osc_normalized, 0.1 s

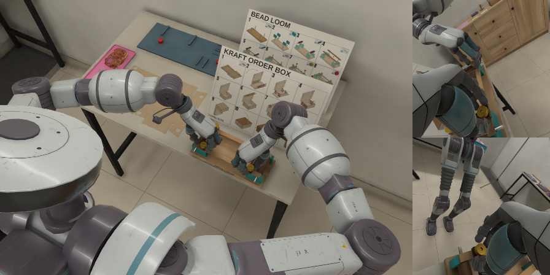R 542 -203 900, 0 0 -100, -71 71 0, 27, tips 21 34 153, 34 82 155, 9 82 154. L 549 -9 900, 0 0 -100, -7 100 0, 27, tips 21 -34 153, 34 -82 155, 9 -81 154. Base. Camera -41 -398 2068, 45 28 -85, 47 -88 -5

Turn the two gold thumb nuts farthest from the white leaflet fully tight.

[0.000, 0.000, 0.000, 0.000, 0.000, 0.000, 0.66, 0.000, 0.014, 0.000, 0.000, -0.015, 0.000, 0.000, -0.015, 0.000, 0.000, 0.000, 0.000, 0.000, 0.000, 0.000, 0.66, 0.003, -0.013, 0.000, 0.000, 0.019, 0.000, 0.000, 0.013, 0.000, 0.000, 0.000, 0.000]
